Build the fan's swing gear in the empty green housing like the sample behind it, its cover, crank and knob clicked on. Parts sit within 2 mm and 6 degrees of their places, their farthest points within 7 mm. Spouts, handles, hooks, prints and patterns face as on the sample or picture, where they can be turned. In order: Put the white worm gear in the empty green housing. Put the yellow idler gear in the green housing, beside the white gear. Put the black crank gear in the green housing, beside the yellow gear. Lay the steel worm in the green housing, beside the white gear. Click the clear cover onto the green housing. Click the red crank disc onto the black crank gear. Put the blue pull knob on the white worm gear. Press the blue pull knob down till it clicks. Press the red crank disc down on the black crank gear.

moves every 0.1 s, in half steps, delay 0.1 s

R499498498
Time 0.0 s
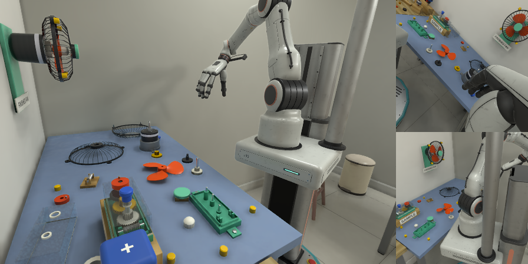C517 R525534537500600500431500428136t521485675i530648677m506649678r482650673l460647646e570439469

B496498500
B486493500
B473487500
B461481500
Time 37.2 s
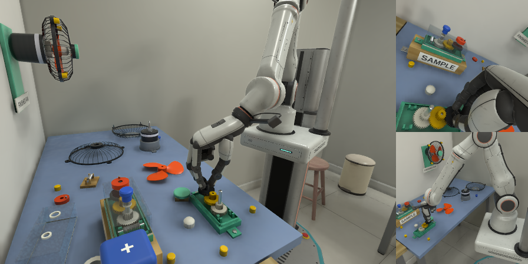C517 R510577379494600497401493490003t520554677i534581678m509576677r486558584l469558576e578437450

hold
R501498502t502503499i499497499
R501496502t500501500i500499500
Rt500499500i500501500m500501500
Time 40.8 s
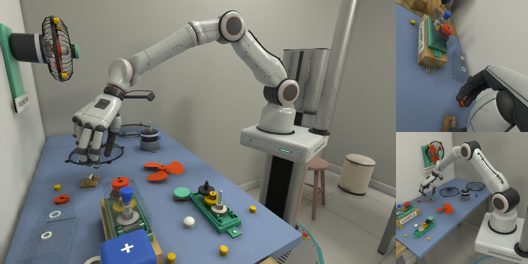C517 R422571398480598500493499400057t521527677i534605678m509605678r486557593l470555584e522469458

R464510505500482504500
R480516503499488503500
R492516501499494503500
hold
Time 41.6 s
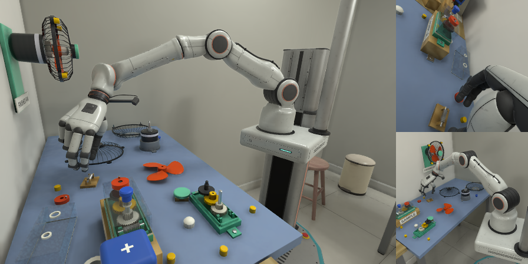C517 R414575399478597497506498400057t521527677i534605678m509605678r486557593l470555584e517479459

hold
R504496500
hold
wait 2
R502514499
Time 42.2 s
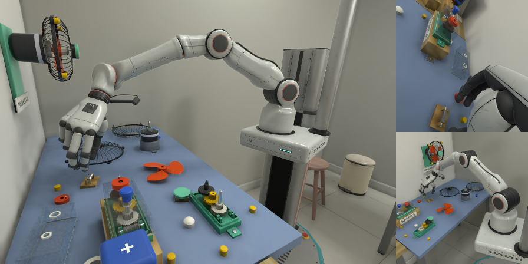C517 R414575399478597497506498400057t521527677i534605678m509605678r486557593l470555584e517478459

R502530499
R501544497
R501542497
R499538498
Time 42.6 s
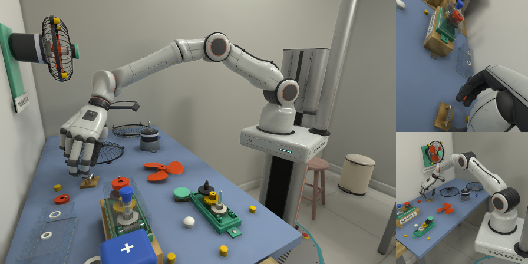C517 R414582398478597497506499400057t521527677i534605678m509605678r486557593l470555584e515481458

R497526499t500504500i500498500m500497500
R500516500t500507500i500492500m500492500
R500506500i500490500m500490500
Rt500505500i500496500m500495500
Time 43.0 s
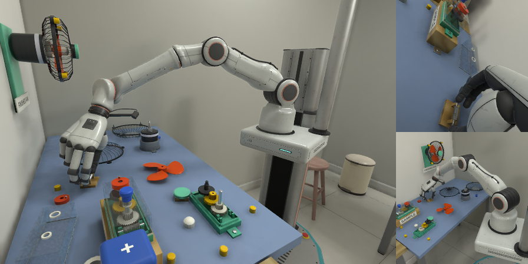C517 R414588398478597497506498400046t521532677i534600678m509600678r486557593l470555584e514485458

Rt500501500m500501500
R503498501t501504499m500501500r499501498l500500498
Ri499499500r499500496l500501497
Rt501504499i499497499m500498499r500500496l500500496
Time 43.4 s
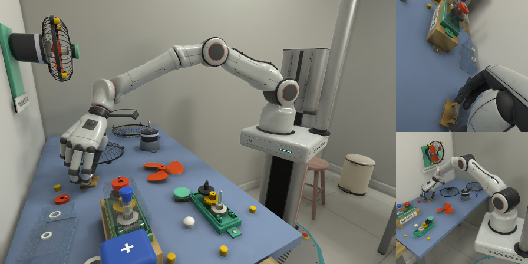C517 R414588398478597497506498400043t521534677i534600678m509598678r486557592l470556583e514485458

Rr500501496l500501497
Rl501501498
R503492501r500501498l501501498
R503486501t500503500i500497500
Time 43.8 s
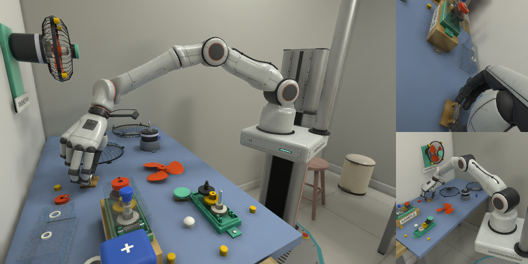C517 R414588398478597497506498400042t521534676i533599678m509596677r486558588l470557579e514485458

R502478499
R502478499
R502482499
R503492501
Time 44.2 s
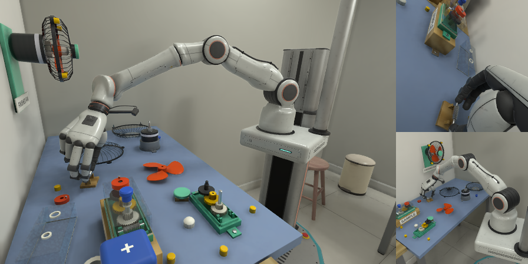C517 R414584398478597497506498400042t521534677i534599678m509596677r486558587l470557578e514483458

hold
hold
R511492500500502500500
R524484501500506500500
R541470501500510500500
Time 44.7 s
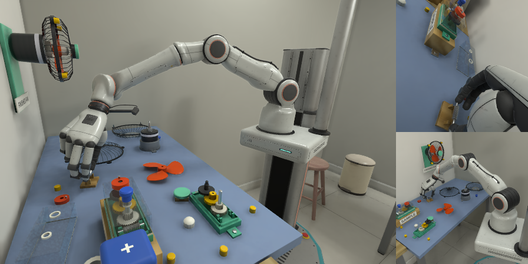C517 R414584398478597497505498400042t521534677i534599678m509596677r486558587l470557578e515482458

R556462502500514500500
R572452498500520500500
R583444494502524499500
R587438486502524499500
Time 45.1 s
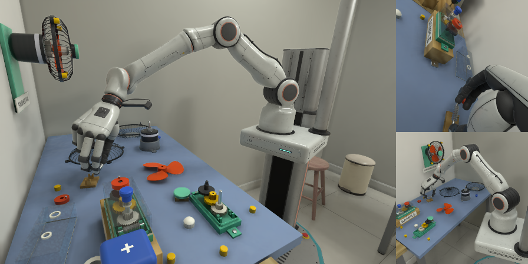C517 R428575398477597500492498400042t521534677i534599678m509596677r486558587l470557578e530460459

R588436477502526499500
R585436465501526497500
R579438455501526497500
R570444447501524497500
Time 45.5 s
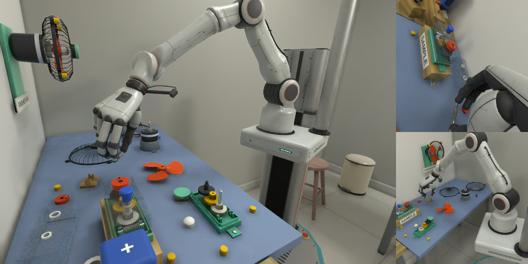C517 R446561392478597504472498404042t521534677i534599678m509596677r486558587l470557578e549445459

R562450444502522499500
R555458442502522499500
R551466442500520500500
R547474443499518498500
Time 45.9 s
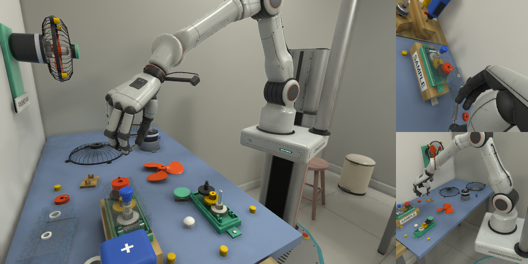C517 R457552382479597509458499409042t521534677i534599678m509596677r486558587l470557578e558441457

R546480446499516498500
R545484444500516500500
R549490445500518500500
R551494444500518500500
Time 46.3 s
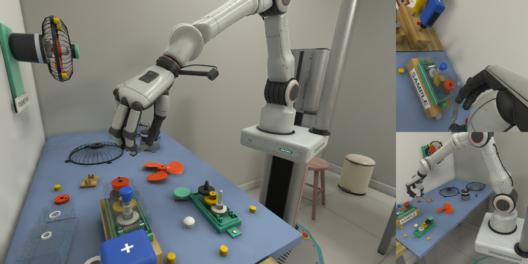C517 R467548369480597511447498415042t521534677i534599678m509596677r486558587l470557578e564439454

R555496449500518500500
R566498449500520500500
R576500453501524502500
R588508466501526502500
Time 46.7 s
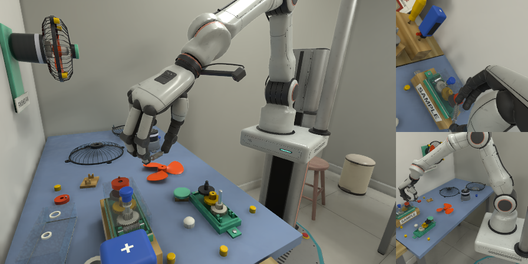C517 R480547357482597514435499424042t521534677i534599678m509596677r486558587l470557578e569439450

R597518480500528500500
R595534498500528500500
R590550510500528500500
R582566518500528500500
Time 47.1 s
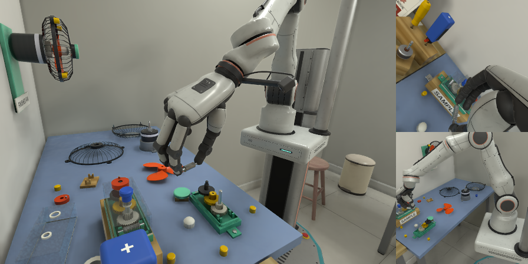C517 R500551352484597517421498439042t521534677i534599678m509596677r486558587l470557578e576438447

R573572521501526497500
R569576523501524497500
R560574522500522500500
R535568514500516500500
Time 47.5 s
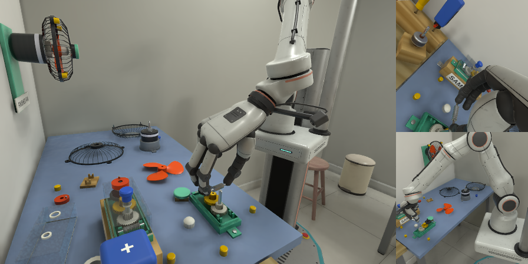C517 R517567356488597519410498456042t521534677i534599678m509596677r486558587l470557578e579440441

R514560508501510497500
R501546504501506497500
R501528502
R501512504
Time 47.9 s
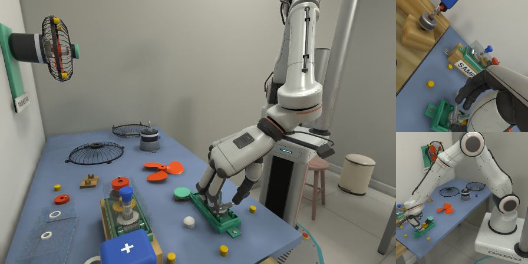C517 R522581358490597521407498464042t521534677i534599678m509596677r486558587l470557578e579445432

hold
hold
hold
hold
hold
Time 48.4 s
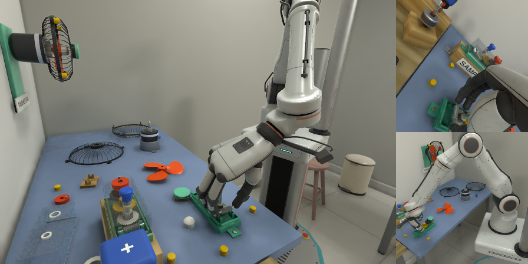C517 R522582358490597521407498464042t521534677i534599678m509596677r486558587l470557578e579445432

R499498503500502500500
R497498503
hold
hold
hold
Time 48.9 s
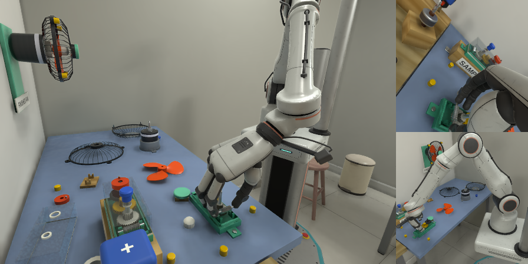C517 R522582358491597521406499465042t521534677i534599678m509596677r486558587l470557578e579445432

R501502502
R501506502
R501508502500498500500
R501508502
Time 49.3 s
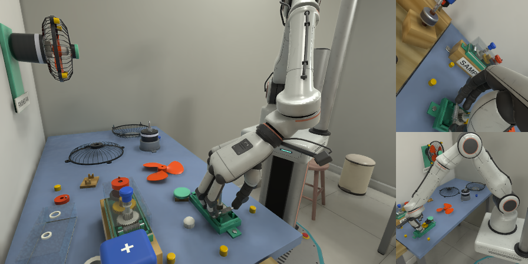C517 R522583358491597521406499465042t521534677i534599678m509596677r486558587l470557578e578446431

R501510502
R501510502t502503499i499496499
R501508502
hold
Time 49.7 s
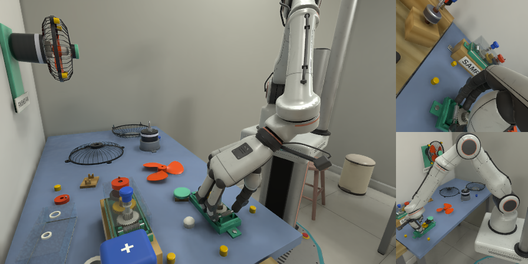C517 R522586358490597521407499464042t522534677i534599678m509596677r486558587l470557578e578447430

hold
R501498504t500503500i500497500
R501496504t500501500i500499500
Rt500499500i500500499
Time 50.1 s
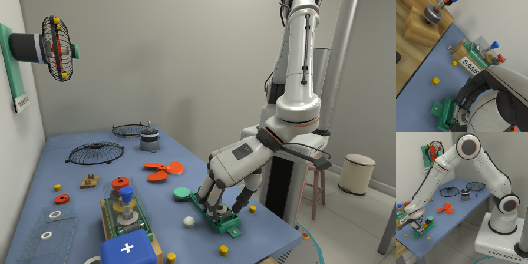C517 R522585358490597521407498464042t522534677i533599678m509596677r486558587l470557578e578447430

R499496503i500501500m500501500
Rt500498500i500502500m500502500
Rt500498500i500502500m500503500
Rt500496500i500504500m500506500r500500502l500499502
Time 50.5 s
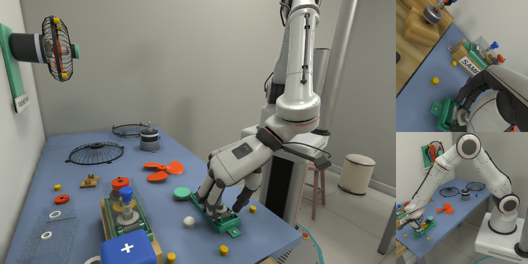C517 R522585358490597521407499464046t522532677i533601678m509597677r486558587l470557578e578447430

Rm500506501r500500503l500499503
Rl500498504
Rr500500503l500500502
R501496502t500496500i500504500m500504500r500500503l500500503
R501488502t500491500i500509500m500510500
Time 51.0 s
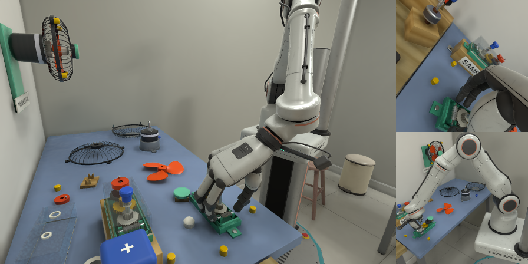C517 R522585358490597521407499464054t522529677i534604678m509604678r486558590l469555582e578447430

R498474501t500489500i500510500m500511500r500499502
R491458499497500499500i500507500
R481442495l501500500
R463430487496500500500
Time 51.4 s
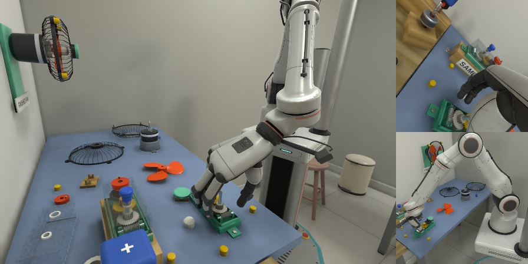C517 R521579358491598520407498464076t521518677i534615678m509615678r486557593l469556584e579444435

R449422479496500500500
R442420477496500500500
R436418478494500500500
R431422482493500498500
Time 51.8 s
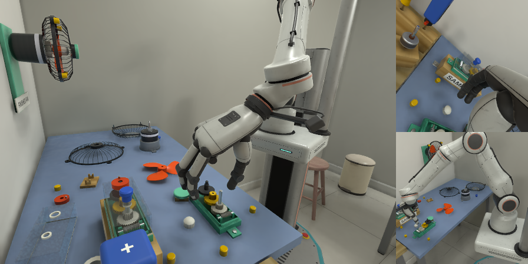C517 R511564353491598517407498464077t521517677i534615678m509616678r486557594l470556584e577442439

R421428485493500498500
R410444490494500500500
R402464497494498500500
R394480504494498500500
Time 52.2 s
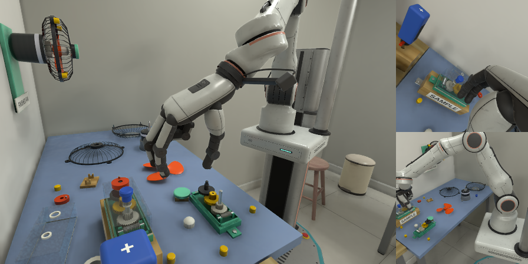C517 R494550349492599513407497464077t521517677i534615678m509616678r486557594l470556584e572442440

R393488511493500503500
R394496515493502503500
R394498515494500500500
R391498512494500500500
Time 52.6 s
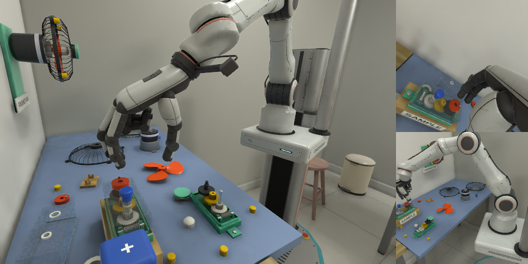C517 R468547350493599509407496464077t521517677i534615678m509616678r486557594l470556584e560448438

R393500505493500503500
R396502493493500503500
R395508485493500503500
R402522473492500501500
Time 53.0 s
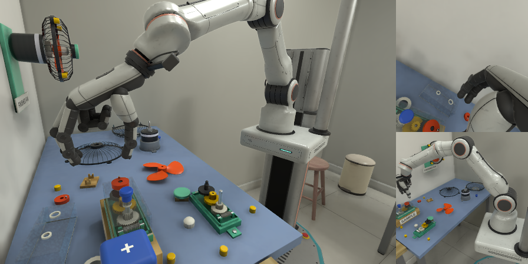C517 R445547349494600505407496463077t521517677i534615678m509616678r486557594l470556584e547458434

R413540469492500501500
R432562473493500503500
R451574478493500503500
R471574486493500503500
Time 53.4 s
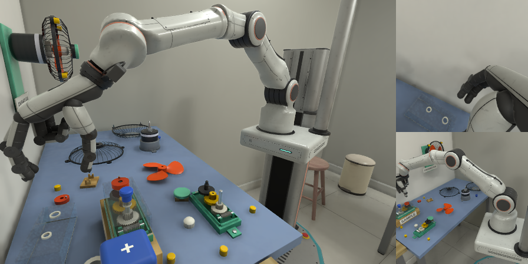C517 R428557343495600501407495463077t521517677i534615678m509616678r486557594l470556584e535475427

R484560491
R494544496
R499528498497502503500
hold
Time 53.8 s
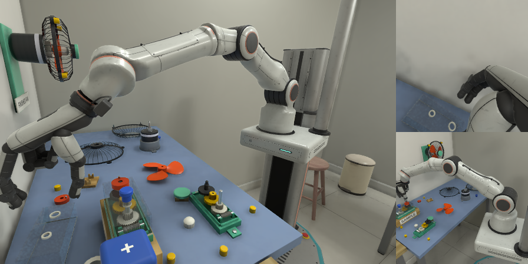C517 R424568341494600498407494463077t521517677i534615678m509616678r486557594l470556584e533481426

hold
R503498501
hold
R504506499
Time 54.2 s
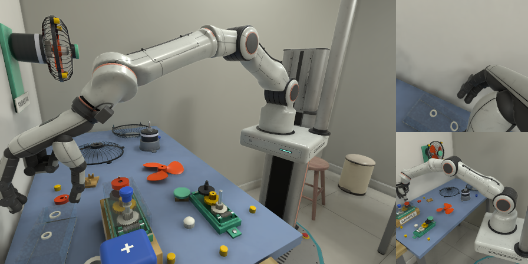C517 R424570341493600497407492464077t521517677i534615678m509616678r486557594l470556584e533480426

R506522493
R510540488
R509548484
R508548486
